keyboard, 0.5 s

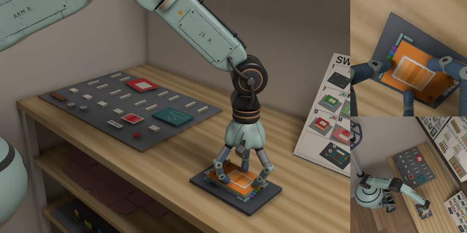R 172 538 772, 5 100 -5, -71 7 71, 62, tips 0 -38 141, 35 20 142, -34 20 142. Base. Camera 580, 1 44 90, 100 -2 0

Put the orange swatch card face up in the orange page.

> a1 r14 index -2 -2 -1 middle 2 -1 -1
